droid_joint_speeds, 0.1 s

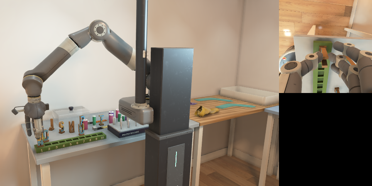R joints -73 44 6 89 -31 55 71, 234 592 98, 13 -1 -99, 99 4 13, 9, tips 0 -18 176, 30 26 178, 0 14 179, -30 26 178. Torso joints 773. Base. Camera -1005 748 555, 83 -52 -21, -52 -85 2

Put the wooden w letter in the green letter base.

[0.00, 0.05, -0.01, -0.02, 0.00, -0.02, 0.01, 1.00, 0.000, 0.000, 0.000, 0.000, 0.000, 0.000, 0.000, 0.000, 0.000, 0.000, 0.000, 0.000, 0.000, 0.000, 0.000, 0.00]
